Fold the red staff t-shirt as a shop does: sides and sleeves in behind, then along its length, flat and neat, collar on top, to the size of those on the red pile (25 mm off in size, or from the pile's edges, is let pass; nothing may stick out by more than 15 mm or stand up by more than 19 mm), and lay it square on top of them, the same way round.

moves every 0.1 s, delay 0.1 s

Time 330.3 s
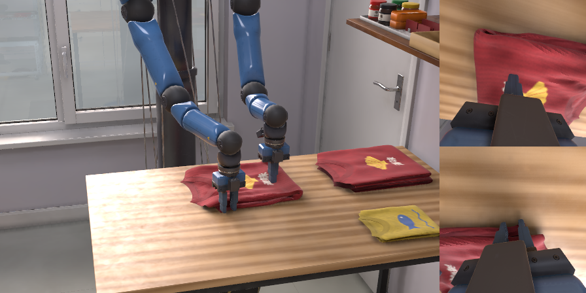C522 R506733676499600500410500457025e462663741 L545726711500600499404500472000e531674790

L503510498
L502510499
L501508499
L500506500
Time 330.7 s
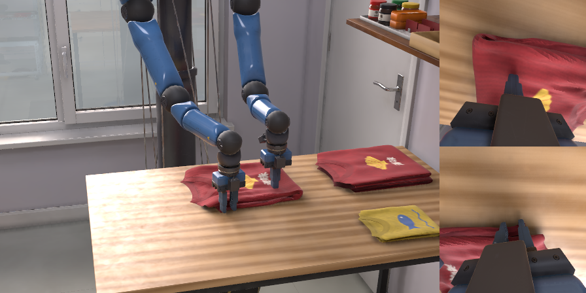C522 R506733676499600500410500457025e462663741 L546730711500600500404500472000e532673789

L500503500
hold
hold
hold
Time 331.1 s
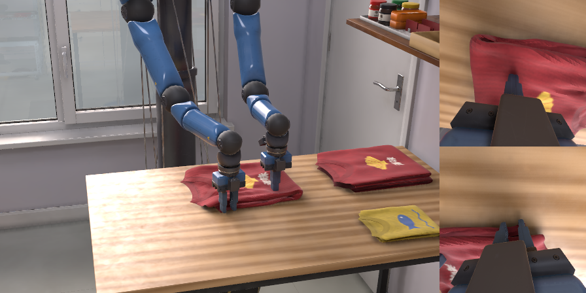C522 R506733676499600500410500457025e462663741 L546732710500600500404500472000e532673789

L500501500
L500502500
L501501501
hold
L502501501
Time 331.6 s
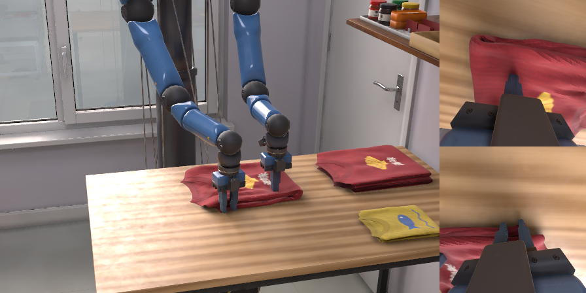C522 R506733676499600500410500457025e462663741 L546732710500600500404500472000e532673789

L504501501
L505500502
L506500502
L506501502
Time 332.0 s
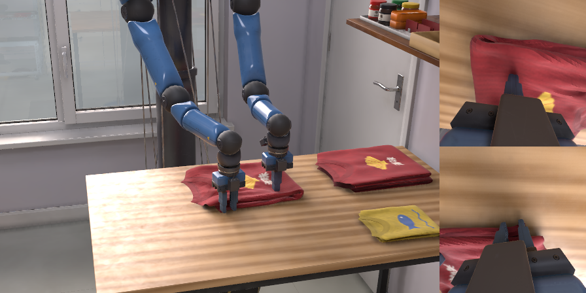C522 R506733676500600500410500457025e462663741 L548732711500600500404500472000e533673790

L507501502
L507500503
L507500503
L506501502
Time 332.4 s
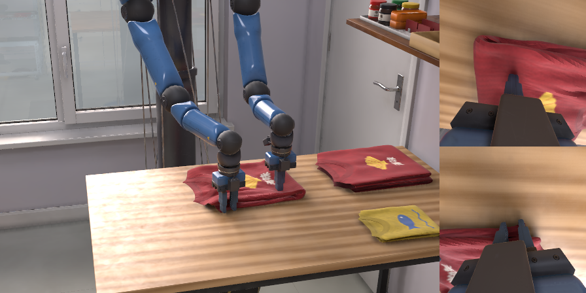C522 R506733676500600500410500457025e462663741 L550732712500600500404500472000e534673790

L506501501
L505500501
L504500502
L503501501
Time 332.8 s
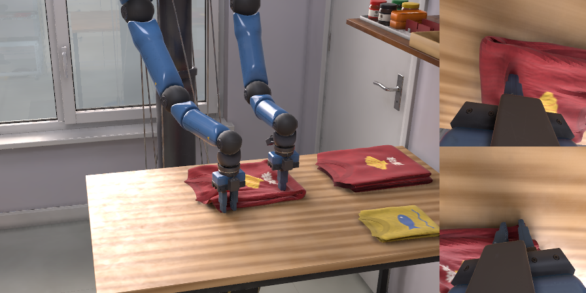C522 R506733676500600500410500457025e462663741 L553732712500600500404500472000e535673790

L503501501
hold
hold
L500500500
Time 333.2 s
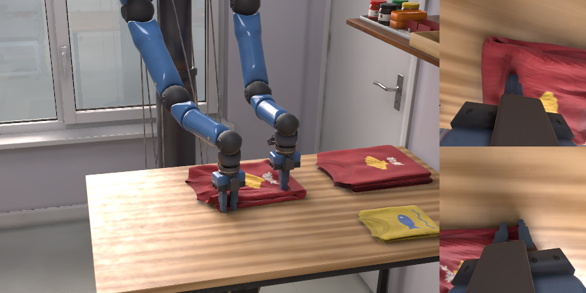C522 R506733676500600500410500457025e462663741 L554732713500600500404500472000e535673791

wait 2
R500499500
L500499500
R500497500 L500497500
R500495499 L500495500
R501494498 L500493500
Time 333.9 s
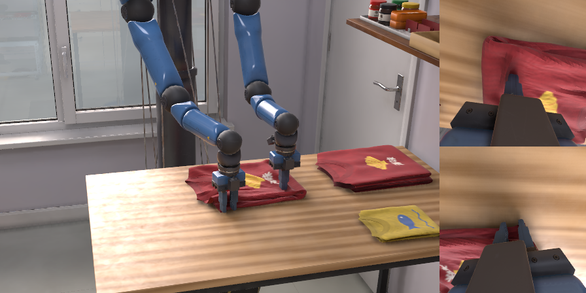C522 R506733676499600500410500457025e462663741 L554732713500600500404500472000e535673791

R501492497 L500492500
R502491494 L500490500
R502489492 L500488500
R502487493 L500487501
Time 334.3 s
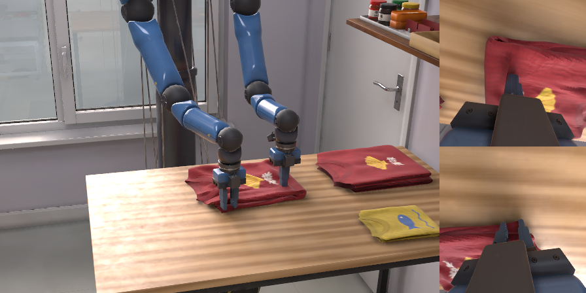C522 R507730675499600501410500457025e462661740 L554728713500600500404500472000e535673791

R502486495 L499488502
R502482496 L499488504
R501481496 L498488506
R500485498 L498491505
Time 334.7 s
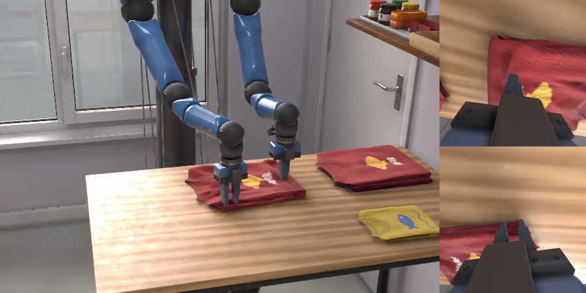C522 R508723672500600500410500457025e463659738 L554723714500600500404500472000e535673791

R500490499 L499494503
R500495499
hold
hold
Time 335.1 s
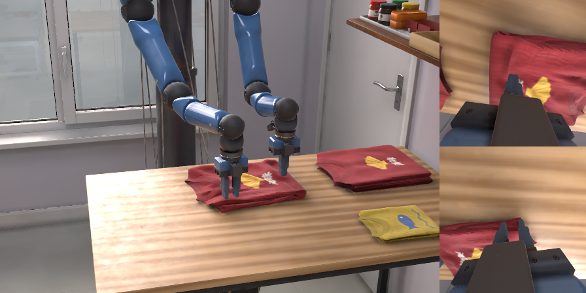C522 R508718671500600500410500457025e463658737 L553720715500600500404500472000e535674792

hold
hold
hold
L499499501
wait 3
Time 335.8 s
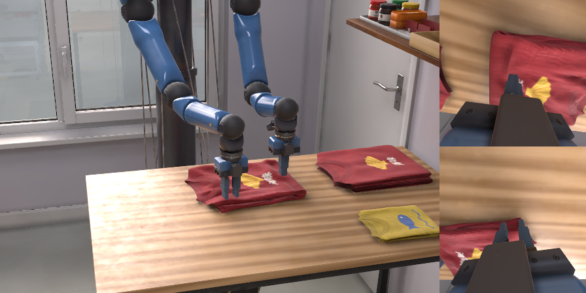C522 R508719671499600500410500457025e463658737 L553720715500600500404500472000e534674792

R500497501 L500497500
R500491501e499493501 L500491500e500491500
R500483500e499484501 L500483500e500483500
R500476500e500480500 L499477500e500479500
R499476501e499481501 L499476501e500480499
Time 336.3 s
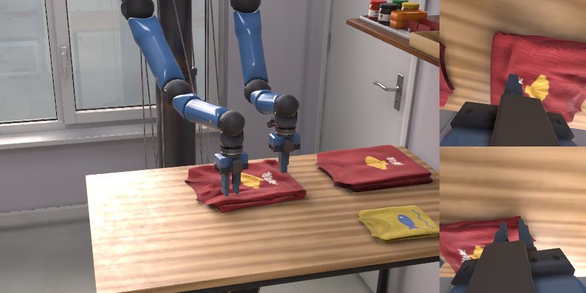C522 R508714671500600500410500457025e463655737 L553716715500600500404500472000e534670792

R500478501e499481501 L500477501e500480500
R500482500e500481500 L500481500e500480500
R500488500e500481500 L500488500e500481501
R500495500
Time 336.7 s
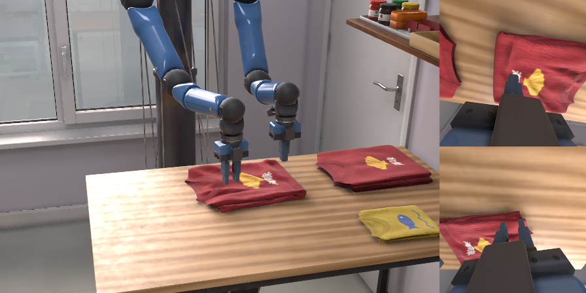C522 R508705671500600500410500457025e463646737 L553706715500600500404500472000e534662792

hold
hold
hold
hold
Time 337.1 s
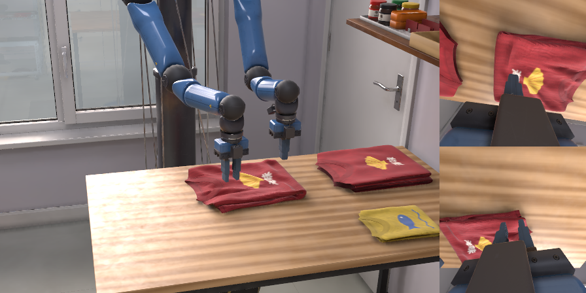C522 R508704671499600501410500457025e463643737 L553705715500600500404500472000e534659792

R500499500 B501500502
B505501511
B511504525
B517506539
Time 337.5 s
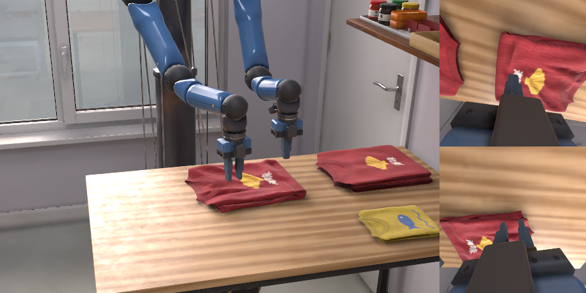C522 R512703671500600500411500455025e465643736 L556704716500600500405500470000e535659792

R504501499500500500500 B522507549
B526509556
B527510560
B526509559
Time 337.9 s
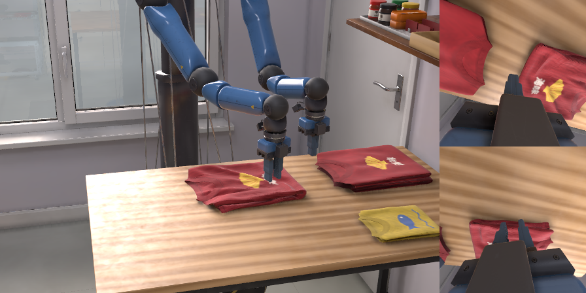C522 R545704673500600500419500441025e486644731 L582705724500600500411500455000e548659796

B523508555
B520507547
B515505536
B509503523
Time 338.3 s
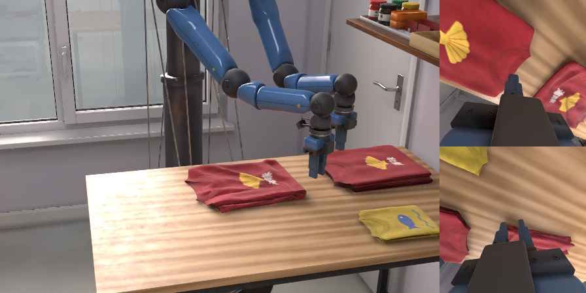C522 R578704680500600500429500429025e511644728 L606705737500600500419500442000e561659802

hold
R497499500
hold
hold
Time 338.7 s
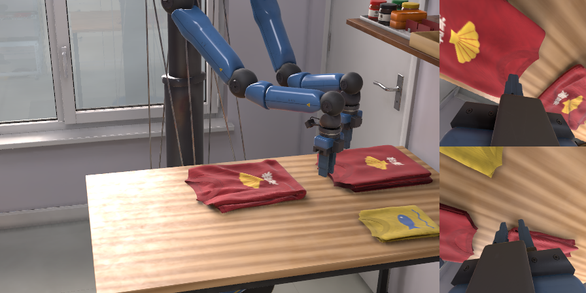C522 R583704682500600500431500428025e517644728 L609705740500600500420500440000e564659805

hold
hold
R501500501 L498501501
R499500503500502501503 L493500501500501501510
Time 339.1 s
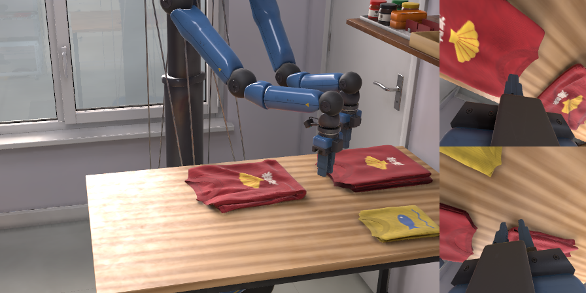C522 R583704682500600500431500428025e517644728 L609705740500600500420500440000e564659805

R497500505499504501500 L486499502499502501508
R496500507498505502505 L480499504498503502513
R496501511498506503500 L474501506498505503500
R496502513498507503500 L472503506499505503510
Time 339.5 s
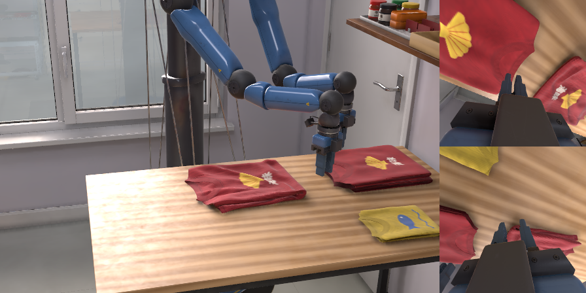C522 R582704685497600499427497432030e517645729 L602705741498600498418497443006e561661807

R496504513498508503500 L471505506499505503500
R495506513498508503505 L470505506498506504516
R495506513498508503500 L470506505498506504500
R495506514498508504500 L471506505498505504507
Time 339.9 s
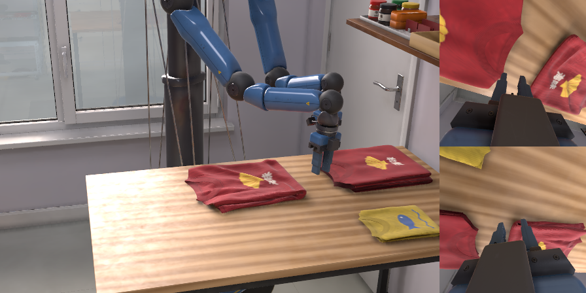C522 R580706690492600496419492441035e516648734 L589707744492600496414491450026e555666813

R494507514498508504500 L472506506498505504500
R494507514498508503505 L473507506498505503507
R495508514498508503500 L474508506498505504500
R493509515498507504500 L474509506498506504500
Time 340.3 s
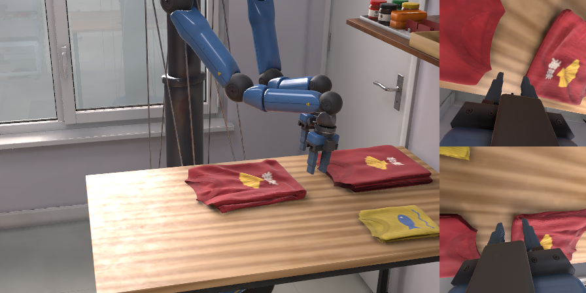C522 R578709697487599494413486452040e515650737 L577710746487599494411486457040e550669819

R491511516498507504500 L473510507498506504500
R490513518498507504500 L473512508499506504500
R489516517498507504500 L474513507498506504500
R490517515498507503500 L477514506498505504500
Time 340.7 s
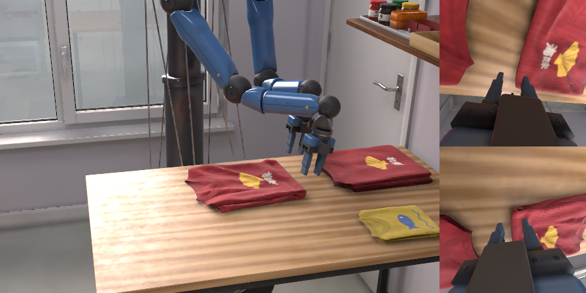C522 R574715704480598493410479463040e514653742 L565715749480598493408479466040e545671825

R491516511498506503500 L482515503499504504500
R492515507499505503500 L487515500499504503500
R495513504499504501500 L492513499
R497511502 L496510499
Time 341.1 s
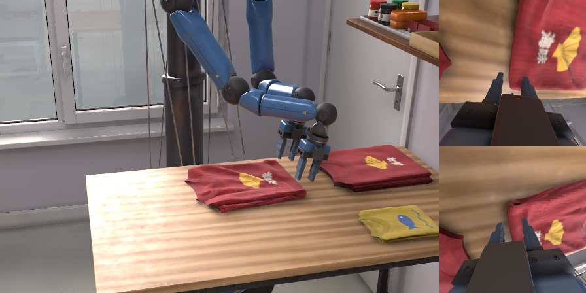C522 R570721708475597493408474471040e512655744 L558721751475597493407474472040e543672829

R498507501500501500500 L498506500
R499503500 L499503500
R500501500
L500500500
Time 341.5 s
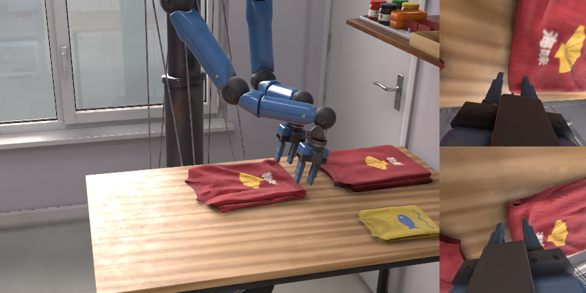C522 R569724709475597493407474473040e512655745 L557724750475597493407474473040e542672829

L500500500
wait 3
R499500500
R498500500
hold
hold
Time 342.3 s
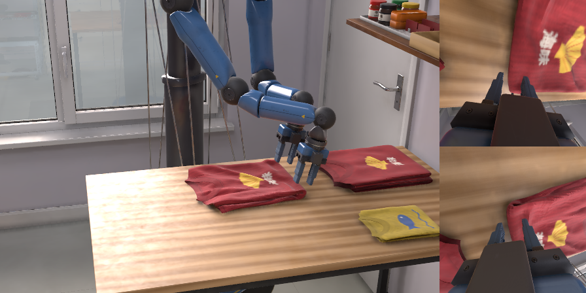C522 R569725709475597493407474473040e511656745 L557725750475597493407474473040e542672829

R500499500
hold
R500501500 L500501500
R501504500 L499504500
R501506501 L499506500
R501507501 L499507501
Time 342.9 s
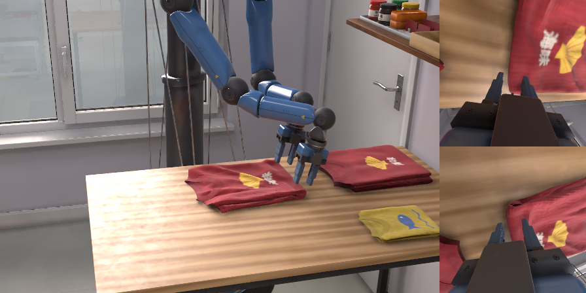C522 R569725709475597493407474473040e512655745 L557725750475597493407474473040e542672829

R500507500 L499508501
R500507500 L498508500
R499507500 L498508500
R498507500 L498507499
